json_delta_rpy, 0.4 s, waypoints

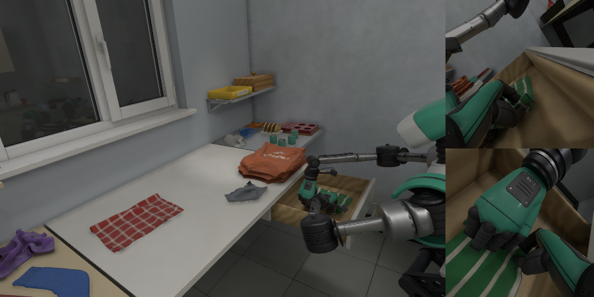R 622 -26 677, 12 -39 -91, -19 89 -40, 0, tips 17 43 123, 21 59 125, 4 56 125, -13 51 122, -27 53 109. L 524 -41 675, 9 -39 -92, -19 90 -40, 0, tips 17 -44 121, 20 -59 125, 4 -58 125, -13 -53 122, -28 -54 109. Base. Camera -35 1013 1442, 74 -58 -35, -64 -76 -9

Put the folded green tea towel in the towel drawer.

{"right": {"position": {"x": 0.3, "y": 0.0, "z": 5.5}, "thumb": {"thumb_x": -0.5, "thumb_y": 5.0, "thumb_z": -3.0}, "index": {"index_x": 0.0, "index_y": -5.5, "index_z": -2.5}, "middle": {"middle_x": 0.0, "middle_y": 0.5, "middle_z": -1.0}, "ring": {"ring_x": 0.0, "ring_y": 7.0, "ring_z": 0.0}, "little": {"little_x": -1.5, "little_y": 7.5, "little_z": 0.5}}, "left": {"position": {"x": 0.3, "y": 0.0, "z": 5.7}, "thumb": {"thumb_x": 0.0, "thumb_y": -2.5, "thumb_z": -2.0}, "index": {"index_x": 1.0, "index_y": 4.5, "index_z": -2.5}, "middle": {"middle_x": 0.0, "middle_y": 0.0, "middle_z": -2.0}, "ring": {"ring_x": 0.0, "ring_y": -5.5, "ring_z": -0.5}, "little": {"little_x": -1.0, "little_y": -5.5, "little_z": 1.0}}}
